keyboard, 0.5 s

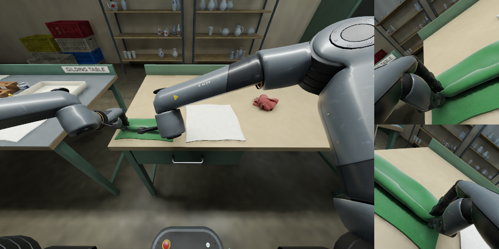R -84 412 384, -9 98 20, -4 -20 98, 0, tips 17 34 124, 24 51 125, 6 50 125, -13 48 121. L -283 410 402, 7 97 22, 4 21 -98, 1, tips 18 -34 124, 24 -51 125, 6 -52 125, -13 -47 121. Base. Head 0 45. Camera 1238, 0 71 71, 100 0 0

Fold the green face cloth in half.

R> d1 r3 s12 z56 thumb -5 -59 16 index 6 54 9 middle 0 40 4 ring -3 33 0 L> d1 r3 s11 z56 thumb -5 59 15 index 5 -54 9 middle 0 -42 5 ring -3 -33 0
